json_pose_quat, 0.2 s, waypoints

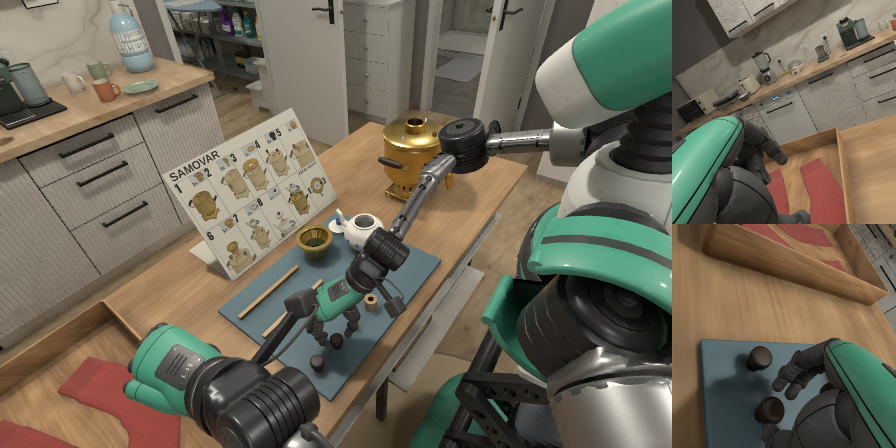R 374 208 51, 0 0 -100, 65 76 0, 31, tips 15 24 124, 24 70 125, 6 71 125, -10 40 66, -22 39 60. L 413 455 280, 49 -10 -86, -85 -25 -46, 32, tips 16 -14 124, 15 -79 126, 6 -44 74, -10 -40 66, -21 -39 60. Base. Camera 95 520 699, 48 -59 -65, -80 -59 -6
{"right": {"position": [0.374, 0.208, 0.051], "rotation": [0.001, -0.347, -0.938, 0.001], "gripper": 0.031, "thumb": [0.015, 0.024, 0.124], "index": [0.024, 0.070, 0.125], "middle": [0.006, 0.071, 0.125], "ring": [-0.010, 0.040, 0.066], "little": [-0.022, 0.039, 0.060]}, "left": {"position": [0.413, 0.455, 0.280], "rotation": [0.119, -0.755, 0.602, -0.232], "gripper": 0.032, "thumb": [0.016, -0.014, 0.124], "index": [0.015, -0.079, 0.126], "middle": [0.006, -0.044, 0.074], "ring": [-0.010, -0.040, 0.066], "little": [-0.021, -0.039, 0.060]}, "base": [0.000, 0.000, 0.000]}

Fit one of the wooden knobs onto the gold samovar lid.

{"right": {"position": [0.374, 0.208, 0.037], "rotation": [-0.001, -0.348, -0.938, -0.003], "gripper": 0.021, "thumb": [0.015, 0.028, 0.124], "index": [0.024, 0.063, 0.125], "middle": [0.006, 0.064, 0.125], "little": [-0.021, 0.039, 0.060]}, "left": {"position": [0.413, 0.456, 0.279], "rotation": [0.118, -0.753, 0.604, -0.231], "gripper": 0.031, "index": [0.016, -0.079, 0.125], "ring": [-0.010, -0.040, 0.065]}, "base": [0.000, 0.000, 0.001]}
